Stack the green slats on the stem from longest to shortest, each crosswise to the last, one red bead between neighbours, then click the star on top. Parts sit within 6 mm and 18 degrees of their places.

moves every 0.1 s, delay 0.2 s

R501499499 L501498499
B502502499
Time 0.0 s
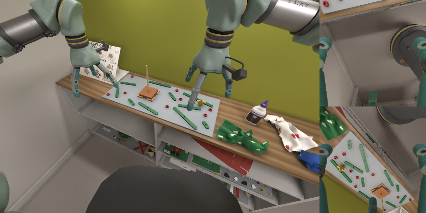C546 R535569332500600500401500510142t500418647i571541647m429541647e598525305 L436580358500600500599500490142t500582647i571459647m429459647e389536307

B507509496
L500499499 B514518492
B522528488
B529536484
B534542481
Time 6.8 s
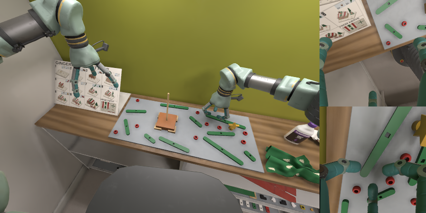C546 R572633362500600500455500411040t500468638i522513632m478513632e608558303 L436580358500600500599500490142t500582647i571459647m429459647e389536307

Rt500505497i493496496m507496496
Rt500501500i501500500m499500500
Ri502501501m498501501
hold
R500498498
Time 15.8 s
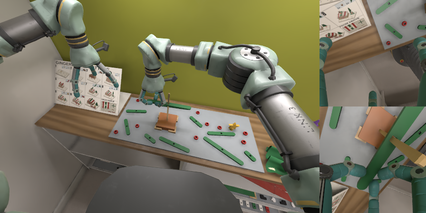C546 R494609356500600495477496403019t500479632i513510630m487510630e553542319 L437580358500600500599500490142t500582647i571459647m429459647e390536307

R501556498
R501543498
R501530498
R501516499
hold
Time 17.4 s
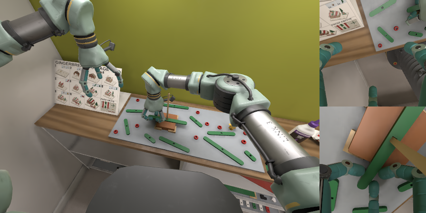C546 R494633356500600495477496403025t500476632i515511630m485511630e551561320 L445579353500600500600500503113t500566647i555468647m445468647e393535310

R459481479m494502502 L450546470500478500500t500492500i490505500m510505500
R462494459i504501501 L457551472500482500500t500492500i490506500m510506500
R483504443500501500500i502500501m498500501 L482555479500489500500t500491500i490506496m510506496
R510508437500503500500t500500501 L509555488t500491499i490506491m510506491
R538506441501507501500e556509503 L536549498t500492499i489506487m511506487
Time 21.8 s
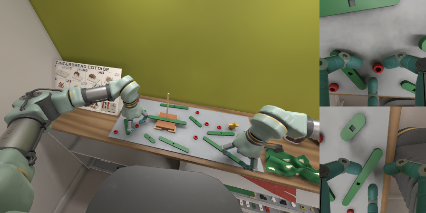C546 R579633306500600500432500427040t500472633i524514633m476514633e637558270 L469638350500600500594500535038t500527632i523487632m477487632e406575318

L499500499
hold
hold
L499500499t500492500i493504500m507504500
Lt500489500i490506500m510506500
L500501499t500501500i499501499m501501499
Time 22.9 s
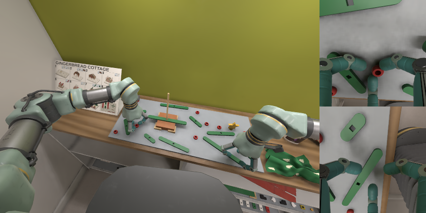C546 R579633306500600500432500427040t500472633i524514633m476514633e637558270 L469640350500600500594500535024t500520632i517490631m483490631e406577318

Lt500501501i497502501m498499501
L499498499t500500499i499500499m501501499
L499494499500499500500t500499498i499501498m503502498
R499498499 L499488499500497499500t500498499m503502499
L499478500500489499500i499501499
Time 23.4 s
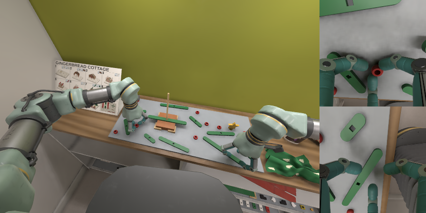C546 R579633306500600500432500427040t500472633i524514633m476514633e637558270 L469640350500600500594500535021t500520632i515492632m483490632e406576318

L500468499500481500500i499500500
L502455500500471500500
L505445499500464500500t500498499m502503499
L514436500500460500500
L523432500500458500500
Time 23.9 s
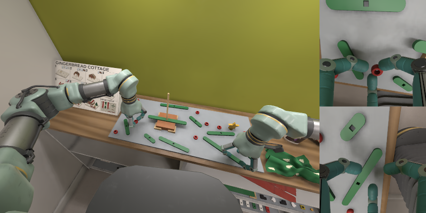C546 R578633306500600500432500427040t500472633i524514633m476514633e637558270 L469630350500600500584500554020t500519632i514492631m485490632e406573319

L533431500500457500500
L541433501500457500500
L547437501500457500500
L552440501500457500500
L555444502500457500500e556460514
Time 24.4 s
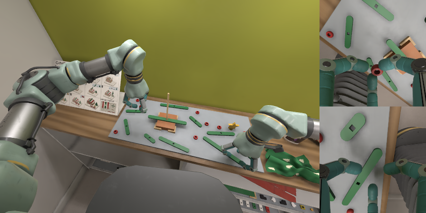C546 R578633306500600500432500427040t500472633i524514633m476514633e637558270 L480605351500600500542500591020t500519632i514492631m485490633e414561324

L557447502500458500500e561459511
L556454502500461500500e558459506
L551464502500467500500e555468503
L536481501500476500500e539483501
L520496500500485499500e522496501
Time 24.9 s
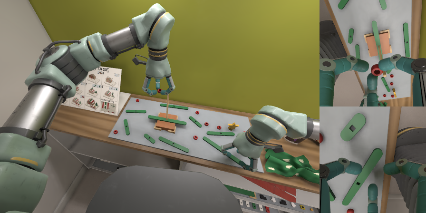C546 R578634306500600500432500427040t500472633i524514633m476514633e636558270 L501585352500600500488500599020t500519632i514492631m485490633e435546330

L507504500e509504501
hold
hold
hold
hold
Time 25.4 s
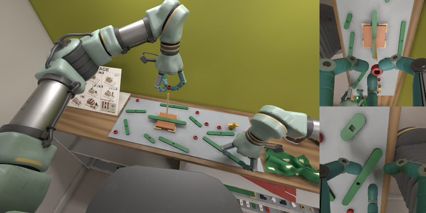C546 R578633306500600500432500427040t500472633i524514633m476514633e636558270 L508583352500600500471500596020t500519632i514492631m485490633e444542330

L499504498
L498509498
L497513498
L497514498
L498512499
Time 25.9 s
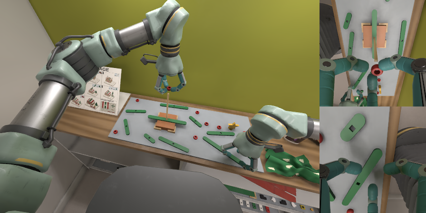C546 R578633306500600500432500427040t500472633i524514633m476514633e636558270 L508584352500600500471500596020t500519632i514492631m485490633e444543330

L499510499
L499508499
L499507499
hold
hold
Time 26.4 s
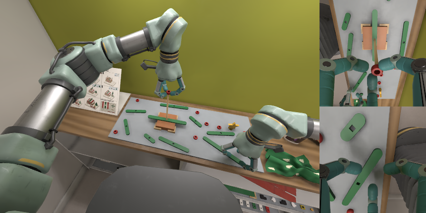C546 R578633306500600500432500427040t500472633i524514633m476514633e636558270 L508589352500600500471500596020t500519632i514492631m485490633e443547331

hold
hold
R499506499 L499504499
R499514499 L499509499501500499500
R499519498 L498517498507500494500
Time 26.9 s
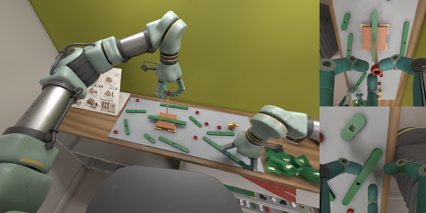C546 R578633306500600500432500427040t500472633i524514633m476514633e636558270 L508590352500600500471500596020t500519632i514492631m485490633e443548331

R499519498 L498524498514500488500
R499515499 L497530498520500482500
R499510499 L497535498522500479500e457555490
L497539498523500478500e453555485
L498543497522500479500e456555481
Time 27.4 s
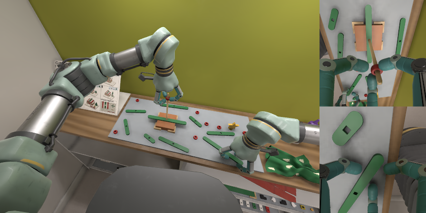C546 R578640306500600500432500427040t500472633i524514633m476514633e636562270 L508598352512598514471490595019t500519632i514492631m485490632e436558330

Rm499500500 L499547497516500484500e466553480
L499550497e480547482
L499552498e489538485
L499552498e493527489
R499501499 L499544498e496520492
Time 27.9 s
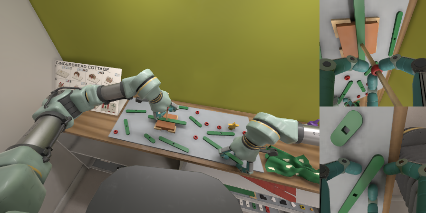C546 R579641306500600500432500427040t500472633i524514632m476514632e636562271 L509616353533587536467475591019t500519632i514492631m485491632e422578324

L499532498
L499518499
Rm499500501
Ri501500501
hold
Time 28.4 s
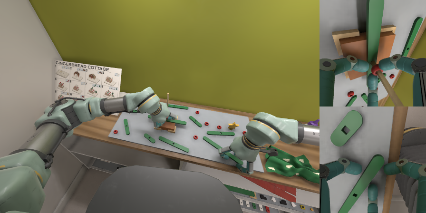C546 R579641306500600500432500427040t500472632i524514632m476514632e636562271 L508630353533587536467475591020t500520632i514492631m485491632e420586321

Rm498501501
hold
Rt500504500i497498501m502498501 Lt500498500m501502499
R498501500t500512500i490494501m510494501 L500500499t500499500m500501500
Lt500501500i501500500m499500500
R499501501t500501499i497499498m503498498 Lt500502500i502499500m498499500
Rt500500497i495498496m504498496 L499499499t500504500i504498500m497498500
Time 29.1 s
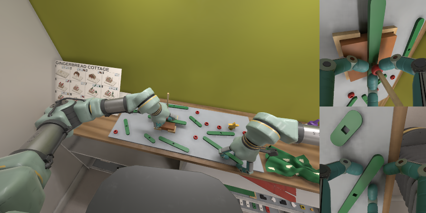C546 R578640306500600500432500427034t500476633i523513633m478513633e636562271 L508630353533587536467475591020t500520633i514492631m484491633e420587321

Rt500503496i493496494m506496494 L497494497t500505500i504497500m496497500
L492489493t500505500i509495502m494496500
Rt500505498i494496497m506496497 L482481487500500500500i509495502
Rt500505499i495496498m505495498 L469477482499501501500i505497502
L452482481496502503500i502499501
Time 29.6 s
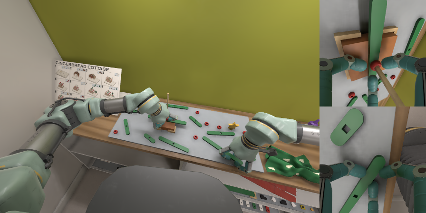C546 R578641306500600500432500427023t500480630i516511630m484511630e636562271 L508630352533587536467475591031t500525633i518489631m480488633e419586321

R499498499i497495498 L438490482493504507500
R499495499500499500500 L429497485490505510500
R500490498500497500500 L425501486488507513500
R500479498500489500500 L424503487487507515500
R499468500499480500500t500506497i498495498m503495497 L424503487486508515500
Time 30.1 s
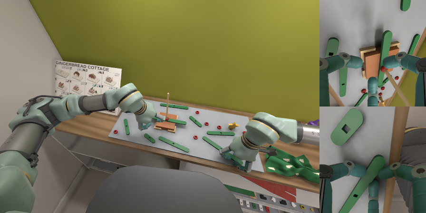C546 R578641306500600500432500427021t500480631i514510630m485510631e636562271 L490625346529591530471479593038t500527633i524486633m477486633e404580316

R491458508499469500500i496496497m504496497 L424503487486508516500
R481452518499462501500 L424504487486508516500
R468451531499457501500 L429507488487507515500
R458452541498455501500e463464553 L438510490489506513500
R451454547498454500500 L457513493492504509500
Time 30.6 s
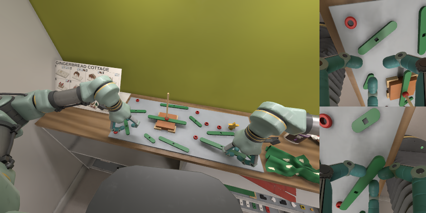C546 R576629308500600499454499411019t500479632i513510630m487510630e635556273 L461627340512599511484491598038t500527633i524486633m477486633e388570308

R448455550498454500500 L475514495496503506500
R447456551499454500500 L490511497
R447457551499454500500
R447457552499454500500
R447457552499454500500i498495498m500496499
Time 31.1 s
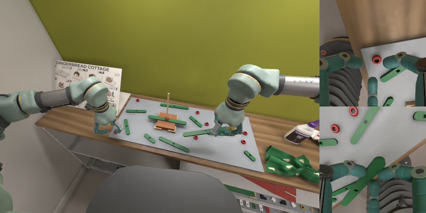C546 R559612325501600496513496401019t500479632i513510630m488510630e619542293 L444632337501600500490500600038t500527633i524486633m477486633e383567302

R446457552499454500500 L500499499
R446457551500454499500
R446458551500454499500
R447459550500455499500
R451462547500458500500
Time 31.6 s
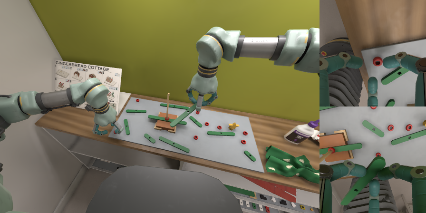C546 R538596346504600495568494426019t500479632i513510630m488510630e594529308 L444632337500600500491500600038t500527633i524486633m477486633e383568302

R457467542500464500500
R468479531500474500500
R480491520501484500500
R491499509501492500500
hold
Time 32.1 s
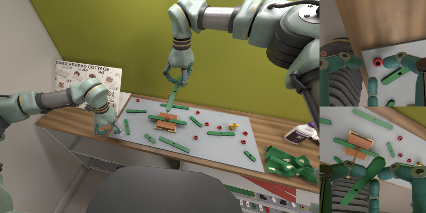C546 R520583364506600497595493470019t500479632i513510630m488510630e565521313 L444632337500600500491500600038t500527633i524486633m477486633e383568302

hold
hold
hold
Ri499494498m500495498
hold
R502499498
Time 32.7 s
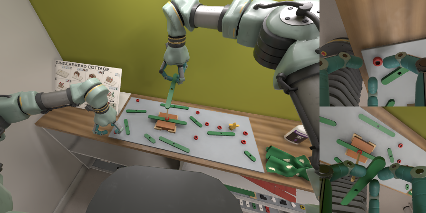C546 R518583367507600498597493477019t500479632i513510630m488510630e560522314 L444632337500600500491500600038t500527633i524486633m477486633e383568302

L502498499
Rt500506497i498496498m501496498
R502499498
hold
hold
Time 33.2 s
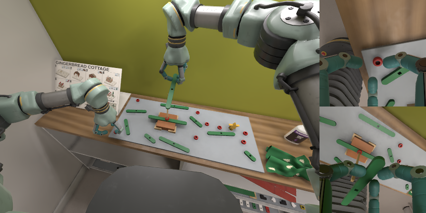C546 R518583366507600498597493477019t500479632i513510630m488510630e561522314 L444632337500600500491500600038t500527633i524486633m477486633e383568302

hold
R497504499494500501500
R494508499489500502500
R492513499486500503500
R493513500487500503500
R495512499
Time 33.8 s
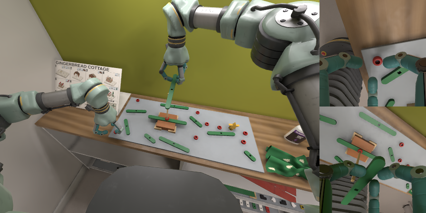C546 R517584366506600494597493477019t500479632i513510630m488510629e558524315 L444632337500600500491500600038t500527633i524486633m477486633e383568303

R498510498
R500510497
R501510497
hold
hold
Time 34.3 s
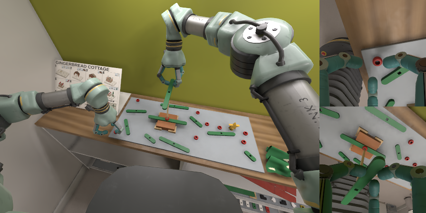C546 R515589366504598482597493478019t500479632i513510630m488510629e551529316 L444632337500600500491500600038t500527633i524486633m477486633e383568302

hold
hold
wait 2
R501504498 L501506499
R501510498 L501513499
R501522498 L501518499
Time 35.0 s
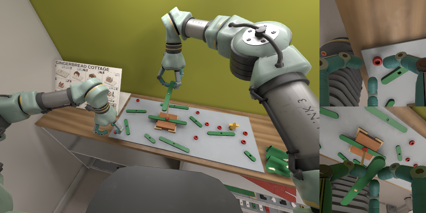C546 R515591366504598483597493478019t500479632i513510630m488510629e551531317 L444632337500600500491500600038t500527633i524486633m477486633e383568302

R501533498 L500518499
R501545498 L500514499
R501553498 L500509500
R501558498 L501505499
R501559498
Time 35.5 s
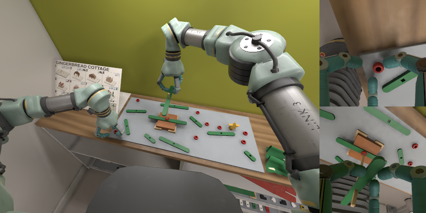C546 R515600366504598482597493478019t500479632i513510630m488510629e552536318 L444638337500600500491500600038t500527633i524486633m477486633e384571302

R501556498
R501550498
R501539498
R501527497
R501515497
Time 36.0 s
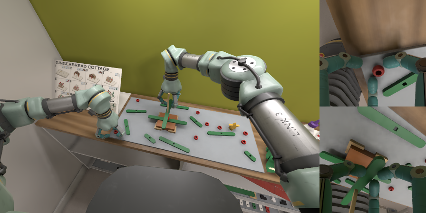C546 R515622366504598482597492478019t500479632i513510630m488510629e553550320 L444640337500600500491500600038t500527633i524486633m477486633e384572302

R501506498
hold
hold
hold
R501499498t500504497i498497498m501497499 Lt500495500i496502500m504502500
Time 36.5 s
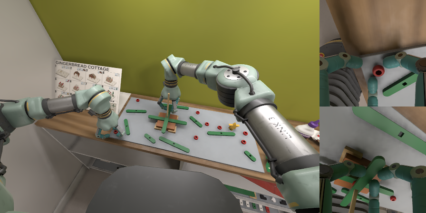C546 R515629366504598482597493478019t500479632i513510630m488510629e552554320 L444640337500600500491500600038t500527633i524486633m477486633e384572302

R501500498t500502499i499499499m500499499 L500500499t500488500i490506500m510506500
Rt500499500i501500500m499500500 Lt500497499i497502499m503502499
R501499498t500498500i502501500m498501500 Lt500499500i498501500m502501500
R501496500500499500500t500496500i503502500m497502500 Lt500503499i499500499m501501499
R502493502500496500500t500496500i504502500m496502500 Lt500499499i496502499m504502499
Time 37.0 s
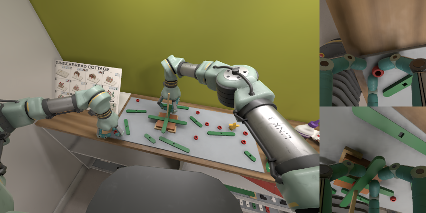C546 R515630366504598482597493478020t500478632i513511630m488510629e552555320 L444640337500600500491500600025t500520633i518490632m482490633e384572302

R503489506501489500500t500495500i508503501m492503502
R504486510502480500500i507502502m491503503 L501498499t500495500i496502500m504502500
R507483515503470501500i506501502 L501493499t500499500i500501500m500501500
R510482516504462501500m496501502 L501487499i499500500m501502499
R516487513504458502500t500500501m498500501 L501477499t500498499i498501499m503503498
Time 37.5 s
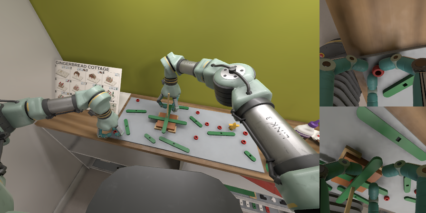C546 R516627369506599484599493491036t500472632i521514631m479513631e550554320 L444640337500600500491500600020t500519632i514492632m485490633e384572302

R524494509505456502500 L503467500
R529502505504455502500m499500500 L511457502500502500500
R531505505504454503500 L523449505500504500500
R530507507503454503500 L539446508500507500500
R529507511503455504500 L551446511500508500500
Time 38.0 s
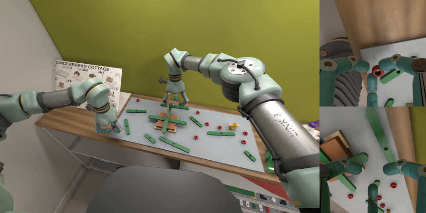C546 R523624374510599494589494545039t500472633i523514632m476514632e554550320 L446630338500600501491499600018t500519632i512493631m485490632e384568303

R527508514503455504500 L560447513499509500500
R525510515502455505500 L564448514499509500500
R520512513502458505500 L566449514500509500500
R515514509501463504500 L566449514500509500500
R509514504501473503500 L566450514500509500500
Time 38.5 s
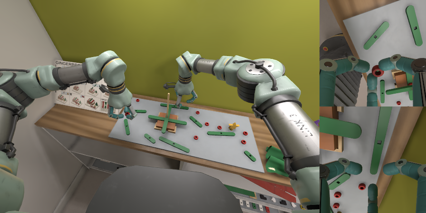C546 R533628380505600502548496588039t500472633i523514632m476514632e564550319 L465610342500600500502500600018t500519632i512493631m485490632e398557316

R505510501501482502500 L567450514500510500500
R502506499 L567450514500510500500
R501502498500496500500 L566451513501509500500
L563456513501508500500
L556464511501507500500
